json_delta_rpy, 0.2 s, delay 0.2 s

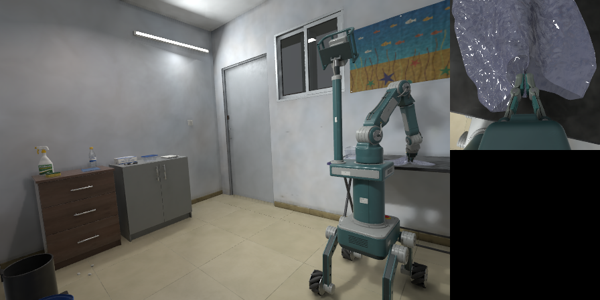R 467 -129 793, 57 17 -80, 31 -95 1, 2. Base. Camera -1556 -457 1107, 65 76 -9, 75 -65 -7

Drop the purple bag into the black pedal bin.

{"arm": {"position": {"x": 0.4, "y": 0.1, "z": 46.4}, "rotation": {"roll": -0.1, "pitch": 0.0, "yaw": -0.5}, "grip": 0.00}}
